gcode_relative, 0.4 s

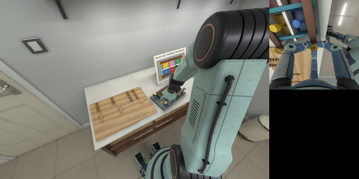R 292 -215 885, 1 -1 -100, -88 47 -1, 18, tips 0 -17 145, 14 8 145, -15 9 146. Base. Head -26 49. Camera 44 176 1485, 60 -29 -75, -43 -90 0

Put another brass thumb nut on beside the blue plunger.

G91 G1 X-0.2 Y-0.2 Z4.5 A0.0 B0.0 C2.1 S20.1
M100 (thumb) 1.0 -21.8 10.4
M100 (index) 30.7 10.6 18.1
M100 (middle) -27.9 19.3 20.2
